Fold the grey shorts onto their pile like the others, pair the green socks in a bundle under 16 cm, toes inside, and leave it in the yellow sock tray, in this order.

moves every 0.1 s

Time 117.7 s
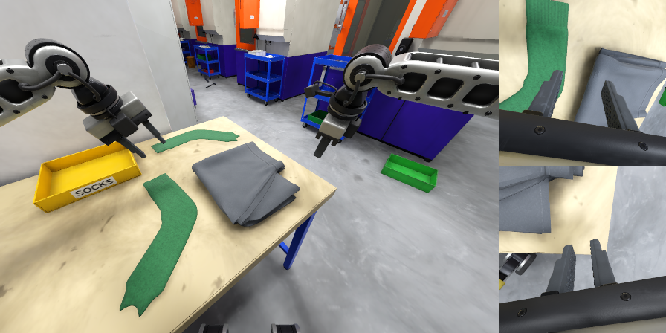C541 R555568344496598520555485582020e611519286 L441564342520594529572466561049e388534272 E500541

R511491499498496498503
R510492499499497498500
R508493499500497498500
R506495500
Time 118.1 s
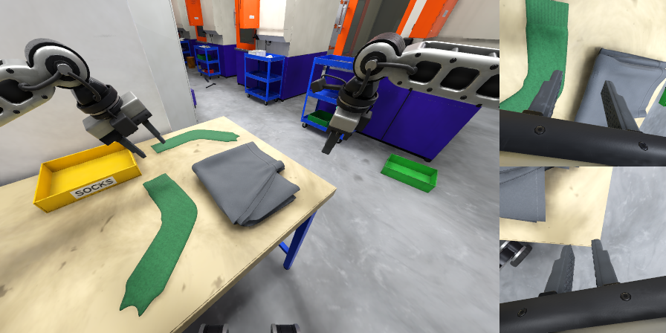C541 R559565344498598518550485585023e613517285 L441564342520594529572466561049e388534272 E500541

R505497500499499499500
hold
hold
hold
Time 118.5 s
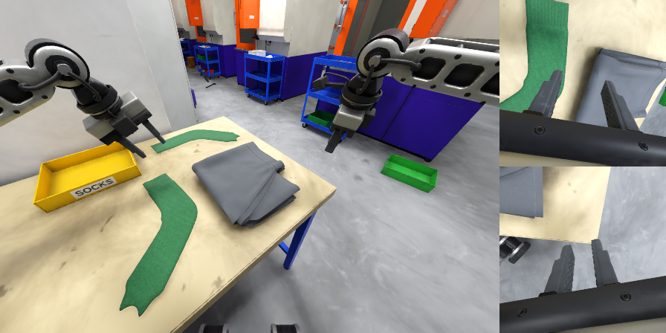C541 R560564344499598517549486586023e613517285 L441564342520594529572466561049e388534272 E500541

B499500497
B499500489
B500500478
R501500500 L501500500 B501500466
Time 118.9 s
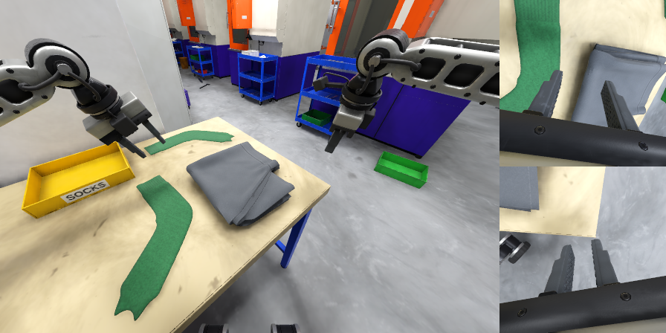C541 R560564344499598517549485586023e613517285 L441564342520594529572466561049e388534272 E500541

B500500455
L501500500500501500500 B500500445
R501499499 L501499500 B500500437
B500500431
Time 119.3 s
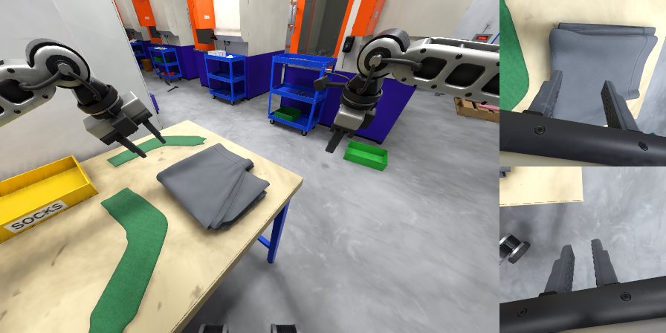C541 R560564344499598517550486586023e611517287 L441564342520594528572466560049e387534269 E500541

R501500500 B500500427
L501500500 B500500424
B500500422
B500500423
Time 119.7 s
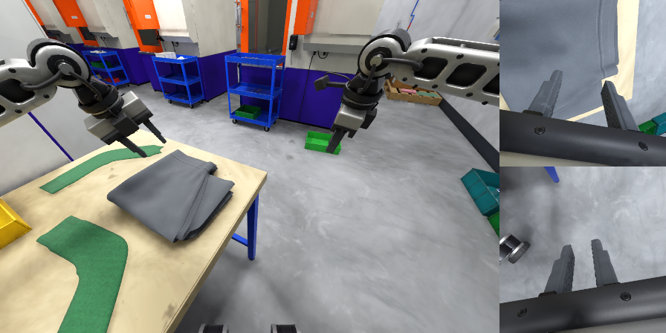C541 R561564344498598518550486586023e611517287 L442564342520594528572466560049e387534269 E500541

B500500426
B500500430
B500500437
B500500445
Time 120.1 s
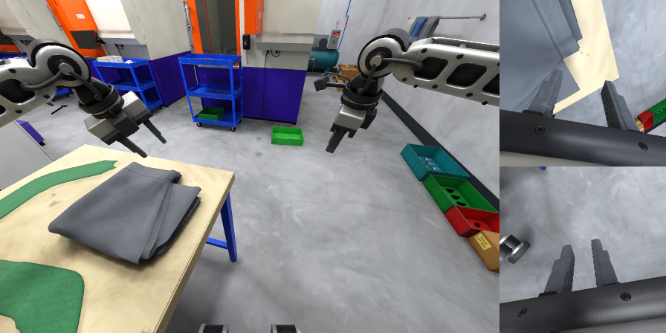C541 R561564344498598518550486586023e612517286 L442564342520594528572466560049e387534270 E500541

L499500500 B500500454
R499500500 B500500464
L499500499 B500500476
L499500499 B500500488
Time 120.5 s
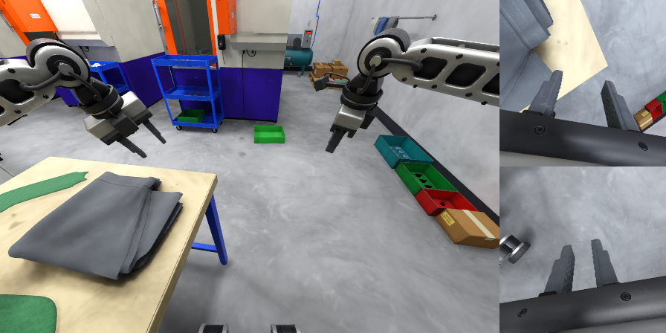C541 R560564344498598518549486586023e613517285 L441564342520594528572466560049e388534271 E500541

R499500501 L498500499 B505500497
B518500500
R499501501 B533500501
B541500500
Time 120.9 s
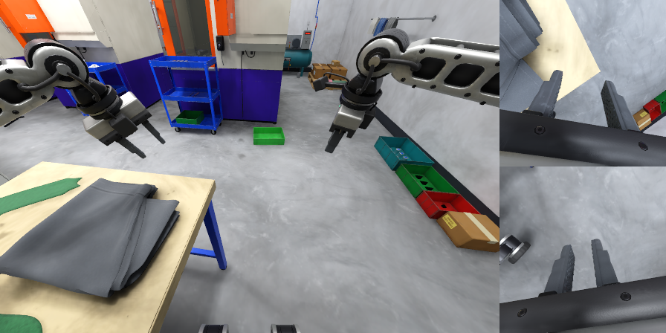C541 R560564344499598518550485586023e613517282 L441564341520594529572466560049e388534269 E500541

B539500500
B527500500
hold
hold
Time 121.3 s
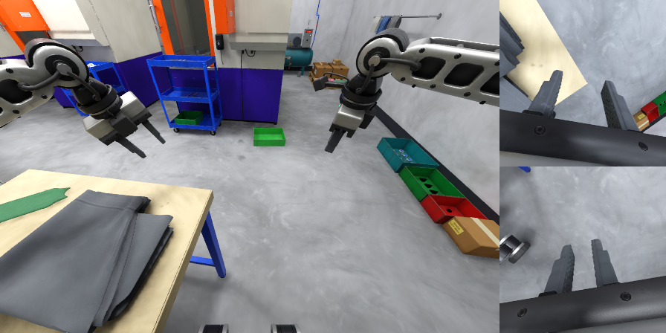C541 R560564344499599517549486586023e613517285 L441564341520594528572466560049e388534271 E500541

hold
hold
hold
hold
hold
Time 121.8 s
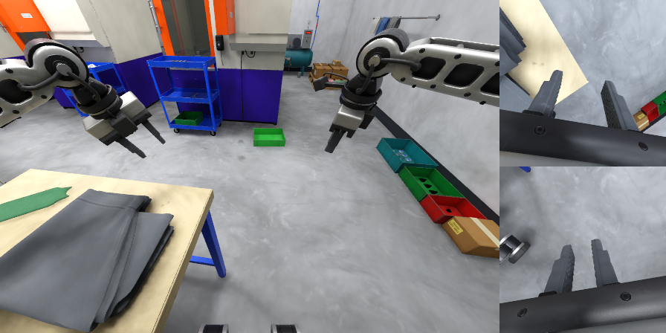C541 R560564344499598517549486586023e613517285 L441564341520594529572466560049e388534272 E500541

E511498
E536495
E570491
E602487
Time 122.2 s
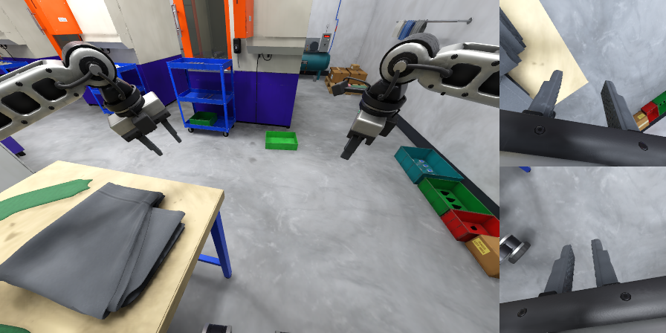C540 R574564336501598517560486579023e619517271 L456564348523594526579466551049e394534286 E507540

E626484
E635483
E630484
E610486
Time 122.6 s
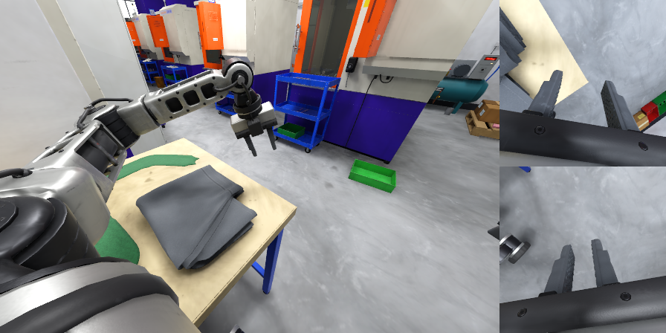C536 R620566284510598514592486536023e624519205 L526566357534594510594466502049e440536335 E539536

E578490
hold
hold
hold
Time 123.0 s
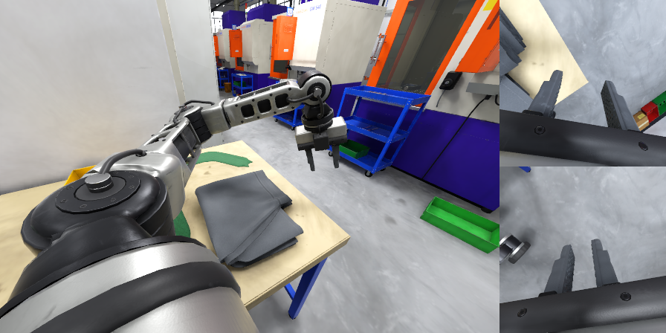C534 R631567252513598511598486510023e614520174 L559566347535594500591466477049e471537349 E554534

hold
hold
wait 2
L495500504500499500500
L490500508500498501500
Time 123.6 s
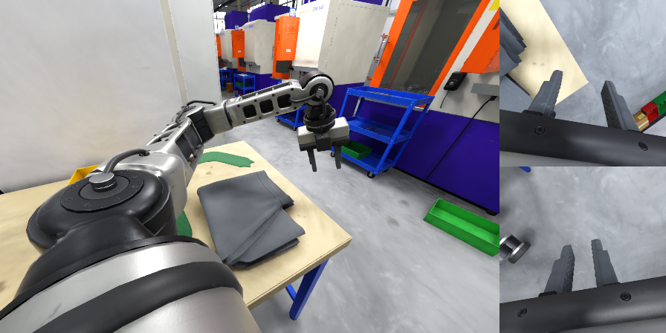C534 R631567251513598511598486510023e613520174 L559566347535594501591466477049e471537349 E554534

L484500514500496502500
L479500518501495502500
L473501522501494502500
L470501523501493503500
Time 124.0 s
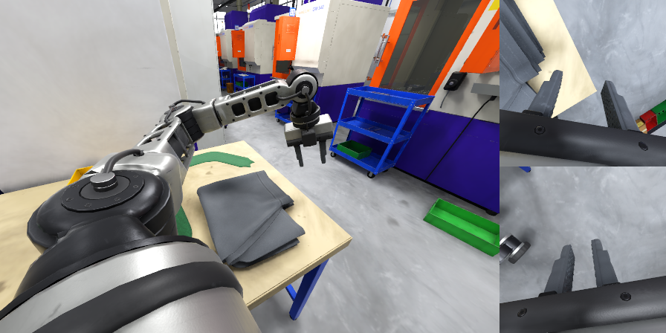C534 R631567251513598511598486510023e613520174 L550567354532595504594469483049e463536348 E554534

L468501524501492503500
L468501524501493503500
L468501523501493503500
L468501522501493503500
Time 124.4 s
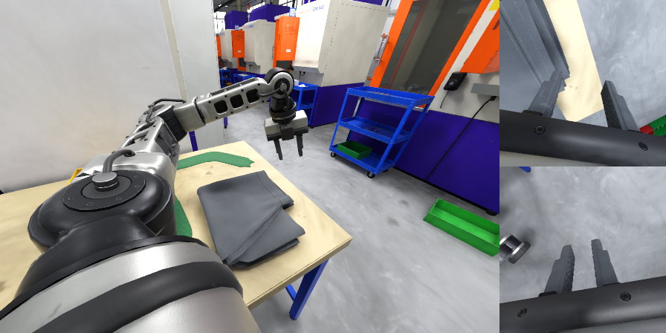C534 R631567251513598511598486510023e613520174 L536567364527596508596473493049e453535346 E554534

L467501522501492503500
L467501522500492503500
L467501521500493504500
L467502520501493504500
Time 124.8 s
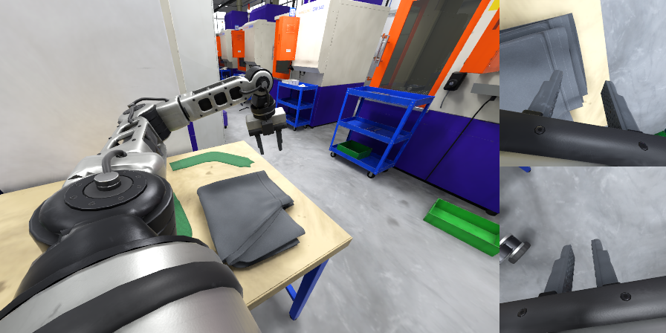C534 R631567251513598511598486510023e613520174 L521567374522597511597478504049e445534342 E554534

L467502520501493503500
L467501520501493503500
L468501519501493503500
L468502519501492503500
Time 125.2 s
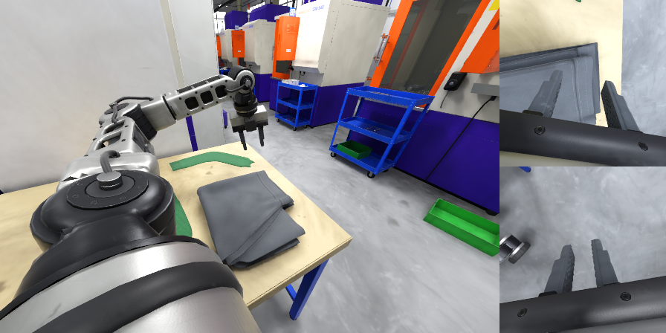C534 R631567251513598511598486510023e613520174 L507568382516598515597482514049e438533339 E554534

L467502519501492503500
L467502518501493503500
L467502518501494503500
L466503518501495503500
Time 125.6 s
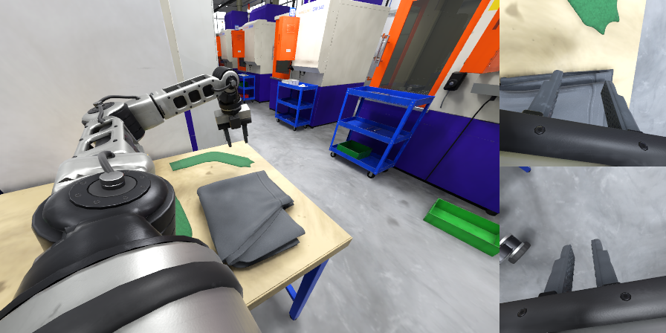C534 R631567251513598511598486510023e613520174 L493569390510598517596486524049e433532336 E554534

L465504517501495503500
L464504516500495503500
L463505515500496503500
L463506514501496503500
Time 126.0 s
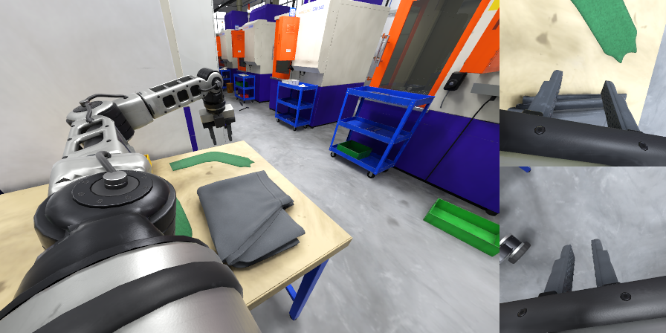C534 R631567251513598511598486510023e613520174 L477571397505598518595490531049e429530333 E554534

L462507514501496503500e491501494
L461508513500496502500
L461509512500495502500
L462510512501495503500
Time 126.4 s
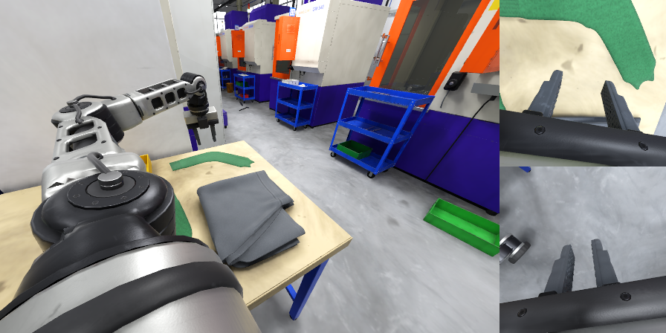C534 R631567251513598511598486510023e613520174 L462574402501598519593492536049e426530330 E554534

L463510511501496503500
L463511510501496503500
L464512509501496503500
L465513509500496503500
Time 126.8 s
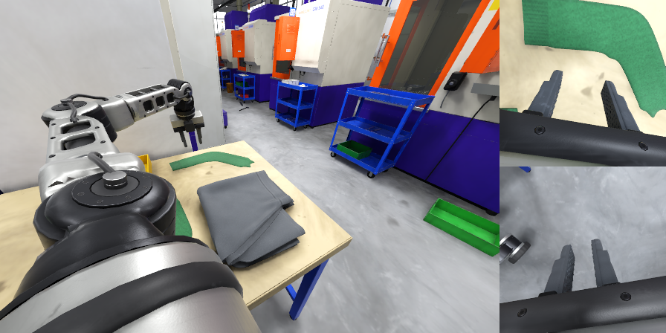C534 R631566251513598511598486510023e613520174 L444579407495598520590496543049e424529328 E554534

L466514508500496503500
L469515507501496503500
L471516506501496502500
L474518505501497502500
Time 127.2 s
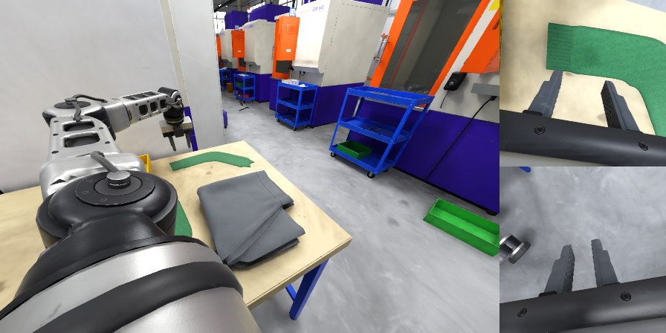C534 R631566251513598511598486510023e613520174 L430586410490598519588499548049e424529328 E554534

L478521505
L483522503501499501500
L488519502
L492513501501500500500
